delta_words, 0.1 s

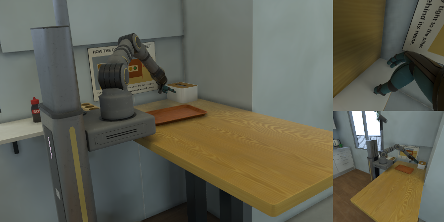R -5 404 1906, 68 59 43, -60 11 79, 66, tips 12 0 104, 18 78 105, 3 78 105. Base. Camera 414, -2 26 96, 100 6 0

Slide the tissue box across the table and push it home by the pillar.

R right 17 up 1 away 13 tipaway 0 open 1t500500499i500501500m500500500 B500500500
